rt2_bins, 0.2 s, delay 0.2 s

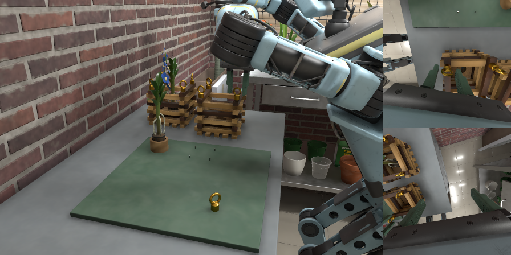R 534 -284 287, 0 0 -100, 0 -100 0, 110. L 408 52 164, 0 0 -100, 98 -21 0, 40. Base. Camera 253 1066 433, 27 -89 -36, -96 -29 0

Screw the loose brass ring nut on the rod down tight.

0 128 128 128 128 128 128 0 128 128 128 128 128 219 194 128 128 128
